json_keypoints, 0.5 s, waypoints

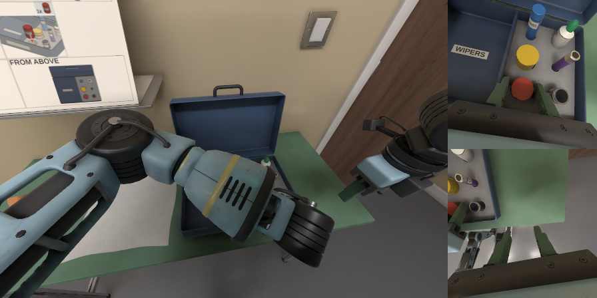R 395 -302 147, 7 3 -100, 28 -96 -1, 44. L 419 -98 47, 59 9 -80, 16 -99 0, 50. Base. Head 0 44. Camera 217 0 458, 72 0 -69, 0 -100 0
{"right": {"points": [386.1, -304.7, 266.9, 385.7, -270.7, 147.4, 403.9, -332.4, 147.1]}, "left": {"points": [348.2, -108.8, 142.5, 424.8, -132.2, 46.6, 413.9, -63.1, 46.6]}, "base": [0.0, 0.0, 0.000], "head": [0.002, 0.768]}

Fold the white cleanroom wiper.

{"right": {"points": [420.6, -225.9, 267.6, 406.5, -196.7, 147.7, 445.8, -247.6, 147.9]}, "left": {"points": [344.3, -70.0, 192.1, 409.6, -98.1, 90.2, 411.1, -34.0, 93.8]}}
